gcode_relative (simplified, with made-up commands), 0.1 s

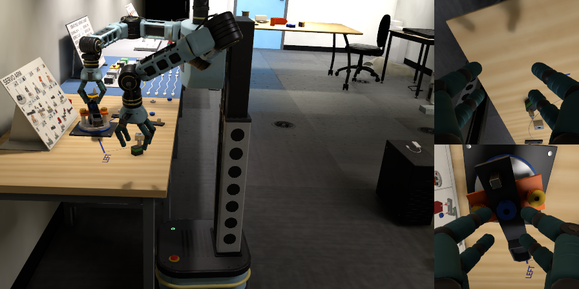R 481 -26 136, 0 4 -100, -100 -1 0, 31, tips 18 -23 131, 19 23 131, -19 23 131, -19 -23 131. L 280 438 136, -6 -17 -98, 94 -34 0, 54, tips 19 35 131, 19 -35 131, -19 -35 131, -19 35 131. Base. Camera 201 1788 674, -12 -92 -37, -99 11 6

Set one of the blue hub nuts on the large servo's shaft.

T1 G91 G1 X-0.4 Y-1.6 Z-0.2 A-0.6 B0.3 C5.5 S30.4
T2 G91 G1 X0.0 Y0.0 Z0.0 A0.0 B0.0 C0.0 S54.3
